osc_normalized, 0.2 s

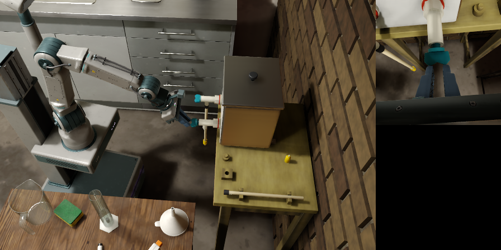R 586 25 934, 59 8 -80, 16 -99 2, 14. Base. Camera 817 -789 2021, -16 58 -80, 97 25 -2

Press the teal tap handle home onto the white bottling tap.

[0.000, 0.000, 0.000, 0.000, 0.000, 0.000, 0.74, 0.000, 0.000, 0.000]
